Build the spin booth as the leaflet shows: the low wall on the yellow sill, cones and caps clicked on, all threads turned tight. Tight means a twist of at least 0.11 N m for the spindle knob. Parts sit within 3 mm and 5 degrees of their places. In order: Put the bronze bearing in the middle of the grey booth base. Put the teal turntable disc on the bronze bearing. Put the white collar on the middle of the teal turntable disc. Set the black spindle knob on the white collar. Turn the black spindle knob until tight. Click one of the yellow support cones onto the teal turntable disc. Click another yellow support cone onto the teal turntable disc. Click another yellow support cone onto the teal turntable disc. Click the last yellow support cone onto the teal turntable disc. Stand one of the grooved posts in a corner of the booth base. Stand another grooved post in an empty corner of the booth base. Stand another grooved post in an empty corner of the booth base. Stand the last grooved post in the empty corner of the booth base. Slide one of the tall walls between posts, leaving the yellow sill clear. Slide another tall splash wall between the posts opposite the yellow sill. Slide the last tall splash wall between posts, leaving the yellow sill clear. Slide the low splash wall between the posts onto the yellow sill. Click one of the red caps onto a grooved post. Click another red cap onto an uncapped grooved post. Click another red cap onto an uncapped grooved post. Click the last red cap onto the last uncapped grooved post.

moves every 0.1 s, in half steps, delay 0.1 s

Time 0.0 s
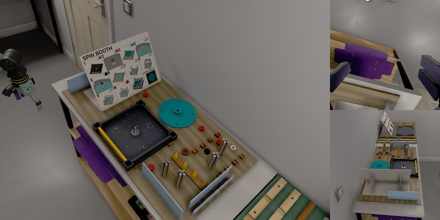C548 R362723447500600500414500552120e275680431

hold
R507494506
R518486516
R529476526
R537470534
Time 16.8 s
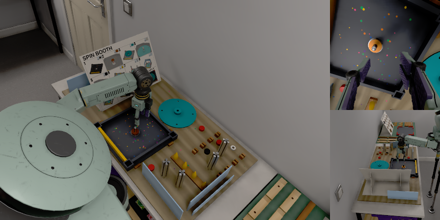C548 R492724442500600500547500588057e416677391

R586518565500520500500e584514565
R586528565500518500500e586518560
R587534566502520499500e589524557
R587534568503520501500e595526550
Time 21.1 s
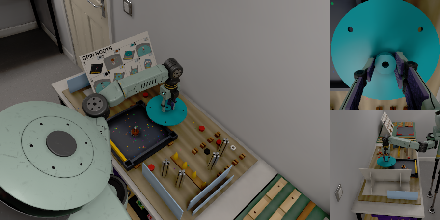C548 R519728462500600501575499566038e448683412

R411488433
R413488434
R413488434498502501500
R417490436
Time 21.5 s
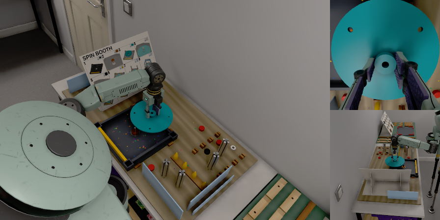C548 R501725449501600501575499566038e427681402

R422498443
R437506452
R459516468
R479520483
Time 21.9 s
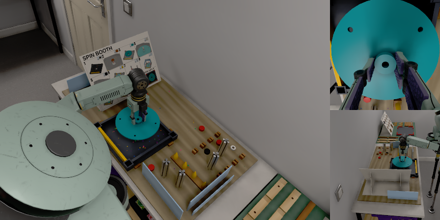C548 R486726437500600501575499566038e412681390

R491516495
R497506499498500501500
hold
hold
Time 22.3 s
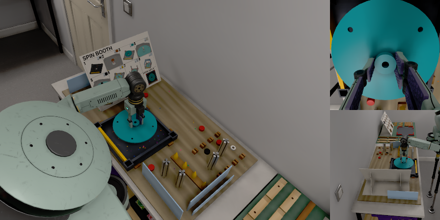C548 R484729436500600500575500566038e409683388

R500508500
R500518500
R500520500
R500514500
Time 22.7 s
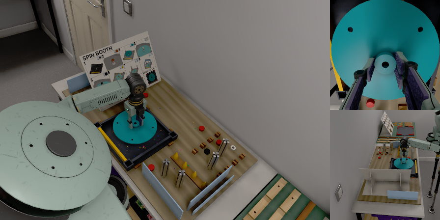C548 R484731436500600499575500566038e409684388

R500512500
R500514500
R500516500
R500516500
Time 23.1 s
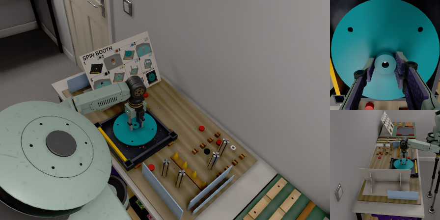C548 R484735436500600500575500566038e409685389

R500520500
R500526500
R500524500e495518502
R500516500
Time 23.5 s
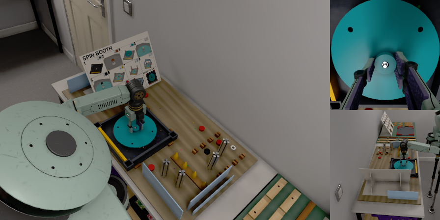C548 R484740436500600500575500566038e408688389

R499508498
hold
R500500500
hold
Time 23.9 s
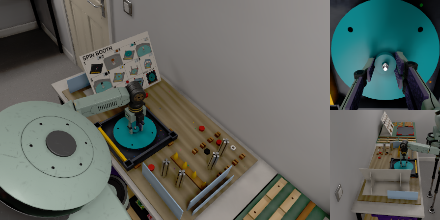C548 R484741436500600500575500566038e407689389

R500500500500500500516
hold
hold
hold
hold
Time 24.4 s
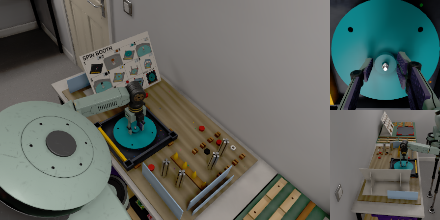C548 R484741436500600500575500566051e407689389

hold
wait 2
R500482500
R501460502500500500489
R506444504
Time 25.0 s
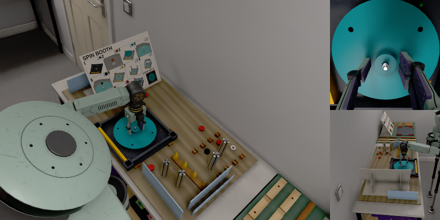C548 R484740436500600500575500566054e408689389

R517438508500502500500
R543448518500504500500
R569466531500508500500
R588484540500510500500
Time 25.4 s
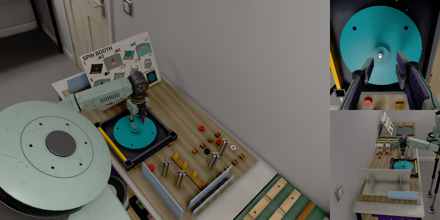C548 R488728438500600500576500565043e413683391

R597496544500510500500
R597504544500508500500
R599508545502508499500
R600512547502510499500
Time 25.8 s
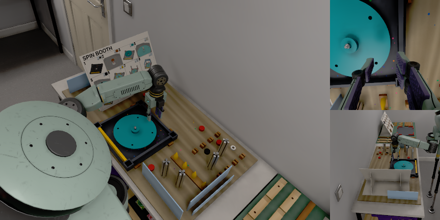C548 R508726447500600499581501559043e431681404

R600512547502510499500e598516544
R602512542502510499500
R602512538504510498500
R607512524504510498500
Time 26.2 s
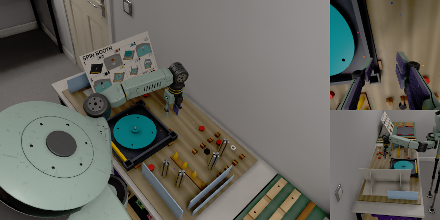C548 R529728456500600498585501553043e452683413

R608512511502510499500
R606512492502510499500
R606512477502510499500
R600512460504510498500
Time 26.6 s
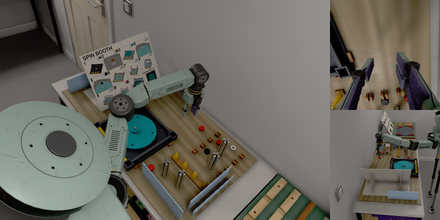C548 R552730459500600499588501547043e475685416

R594512449502508499500
R592512441502508499500
R591512439502510499500
R590510438502510499500
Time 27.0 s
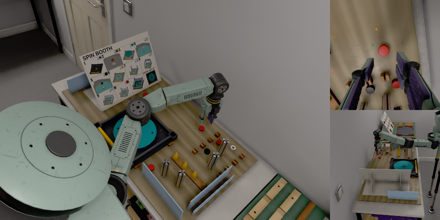C548 R573733448500600499591500541043e491686414

R590508438500510500500
R590510438499510498500
R586512442501510497500
R576516449502508499500
